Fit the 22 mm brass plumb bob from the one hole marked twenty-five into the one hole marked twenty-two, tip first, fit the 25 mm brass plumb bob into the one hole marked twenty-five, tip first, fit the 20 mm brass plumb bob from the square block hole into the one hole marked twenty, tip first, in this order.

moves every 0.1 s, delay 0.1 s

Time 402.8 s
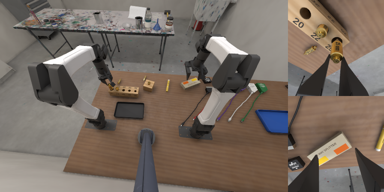C558 R588630365499600498400500509075 L442632358489597520416502445024

L500515502
L500513502500501500500
L500510500499500500500
L500505500
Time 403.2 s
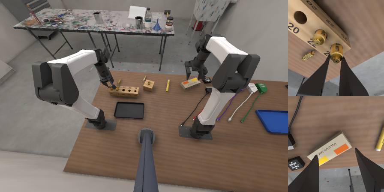C558 R588630365499600498400500509075 L442638357490598519416502446024

L500503500500500500500
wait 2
L499503501500500500521
hold
L500503500
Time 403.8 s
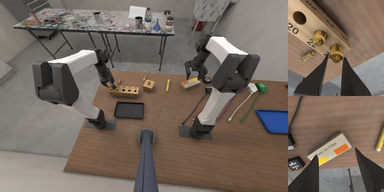C558 R588630365499600498400500509075 L442638357490598519416502446042

hold
L499497500
L499487501
L504477502502502500500
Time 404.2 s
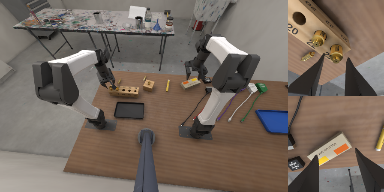C558 R588630365499600498400500509075 L442638357489598518416501446045

L512472506504506499500
L522475506503510499500
L534483506500516500500
L543491506497519500500
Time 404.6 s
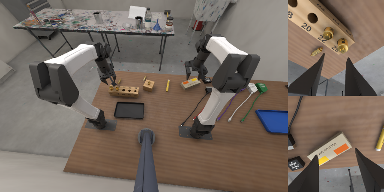C558 R588630365499600498400500509075 L448629359492597522412503453045

L547495506496520501500
L550496506496520501500
L554497507496520501500
L558499508496519501500
